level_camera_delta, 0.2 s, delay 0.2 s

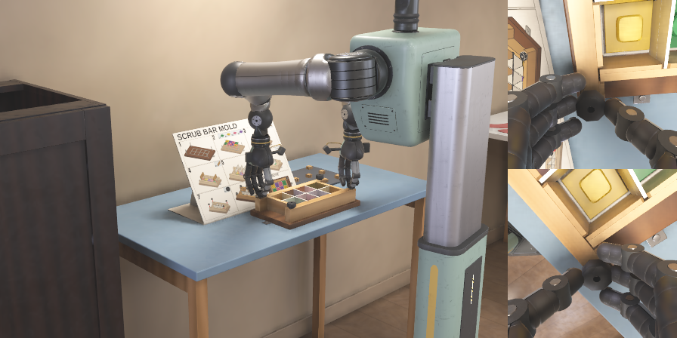R 316 716 2257, 1 100 0, -17 0 99, 20, tips 0 -16 143, 23 13 144, 0 22 147, -23 13 144. L 18 715 2178, 0 100 0, 54 0 -84, 21, tips 0 19 144, 23 -15 145, 0 -20 147, -23 -16 145. Base. Camera 1638, 0 28 96, 100 1 0

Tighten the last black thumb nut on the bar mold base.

R499499501500585500484t500516494i500494499m500484495r500494499 L498501499500588500484t500483493i500508499m500517494r500507499 B500500500
